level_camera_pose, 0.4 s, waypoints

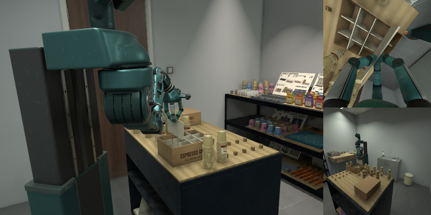R 47 312 1115, 6 100 3, -91 6 -41, 0, tips 0 -11 153, 6 4 152, -6 4 152. Base. Camera 534, -1 22 98, 100 5 0
R512578529506600503409506459000t500500500i500500500m500500500 B500500500

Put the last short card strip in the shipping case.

R511580529507600501409506459000t500515492i484491489m515491489
